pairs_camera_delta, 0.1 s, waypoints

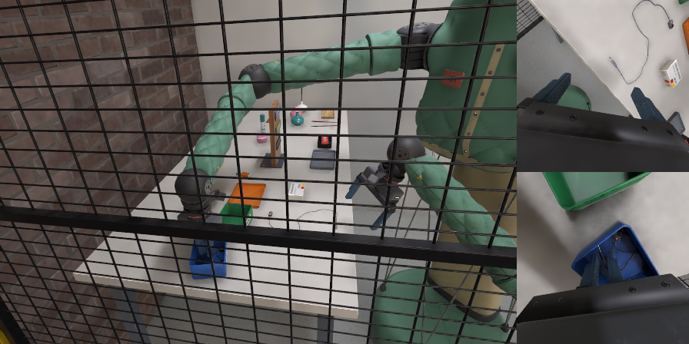R -145 217 897, 8 88 47, 92 12 -37, 16. L 297 109 927, -35 75 56, -40 -66 64, 110. Camera 621, -7 -88 -47

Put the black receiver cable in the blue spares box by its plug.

R: position x=-3 y=-35 z=-19 rotation rx=-0.1 ry=-0.6 rz=-0.1 | L: position x=+0 y=+0 z=+0
